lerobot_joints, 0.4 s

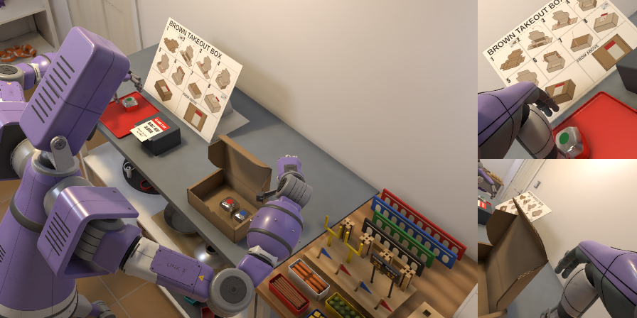R joints 76 56 -44 90 98 -50 -34, 593 -217 190, 29 26 -92, 59 71 39, 63, tips 15 8 125, 21 85 125, 4 85 125, -13 86 121. L joints 85 81 -82 71 122 -27 -38, 526 543 71, 21 -3 -98, -97 11 -21, 76, tips 15 -1 124, 21 -92 125, 4 -92 125, -12 -92 121. Torso joints 471. Base. Camera -172 -927 1272, 46 55 -69, 77 -63 1
{"right_j1.pos": 75.6, "right_j2.pos": 56.2, "right_j3.pos": -44.0, "right_j4.pos": 90.3, "right_j5.pos": 97.5, "right_j6.pos": -50.2, "right_j7.pos": -33.8, "right_grip.pos": 65, "right_thumb_x.pos": 14.7, "right_thumb_y.pos": 7.8, "right_thumb_z.pos": 124.5, "right_index_x.pos": 20.8, "right_index_y.pos": 85.4, "right_index_z.pos": 125.2, "right_middle_x.pos": 3.8, "right_middle_y.pos": 85.2, "right_middle_z.pos": 125.1, "right_ring_x.pos": -12.8, "right_ring_y.pos": 86.3, "right_ring_z.pos": 121.4, "left_j1.pos": 84.6, "left_j2.pos": 81.1, "left_j3.pos": -81.7, "left_j4.pos": 71.1, "left_j5.pos": 121.8, "left_j6.pos": -27.1, "left_j7.pos": -38.4, "left_grip.pos": 79, "left_thumb_x.pos": 15.4, "left_thumb_y.pos": -1.2, "left_thumb_z.pos": 124.2, "left_index_x.pos": 21.2, "left_index_y.pos": -92.5, "left_index_z.pos": 125.5, "left_middle_x.pos": 3.8, "left_middle_y.pos": -92.2, "left_middle_z.pos": 125.4, "left_ring_x.pos": -12.2, "left_ring_y.pos": -92.4, "left_ring_z.pos": 121.3, "t1.pos": 470.9, "forward.pos": 0.0, "left.pos": 0.0, "turn_left.pos": 0.0}

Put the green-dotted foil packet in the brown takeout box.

{"right_j1.pos": 75.6, "right_j2.pos": 56.2, "right_j3.pos": -44.0, "right_j4.pos": 90.3, "right_j5.pos": 97.5, "right_j6.pos": -50.2, "right_j7.pos": -33.8, "right_grip.pos": 66, "right_thumb_x.pos": 14.7, "right_thumb_y.pos": 7.9, "right_thumb_z.pos": 124.5, "right_index_x.pos": 20.8, "right_index_y.pos": 85.3, "right_index_z.pos": 125.2, "right_middle_x.pos": 3.8, "right_middle_y.pos": 85.3, "right_middle_z.pos": 125.1, "right_ring_x.pos": -12.7, "right_ring_y.pos": 86.5, "right_ring_z.pos": 121.4, "left_j1.pos": 81.8, "left_j2.pos": 79.9, "left_j3.pos": -81.1, "left_j4.pos": 69.6, "left_j5.pos": 125.0, "left_j6.pos": -25.5, "left_j7.pos": -41.8, "left_grip.pos": 52, "left_thumb_x.pos": 15.0, "left_thumb_y.pos": -15.9, "left_thumb_z.pos": 124.2, "left_index_x.pos": 21.2, "left_index_y.pos": -79.5, "left_index_z.pos": 125.5, "left_middle_x.pos": 3.8, "left_middle_y.pos": -78.5, "left_middle_z.pos": 125.4, "left_ring_x.pos": -12.2, "left_ring_y.pos": -78.0, "left_ring_z.pos": 121.3, "t1.pos": 470.9, "forward.pos": 0.0, "left.pos": -0.2, "turn_left.pos": 0.0}
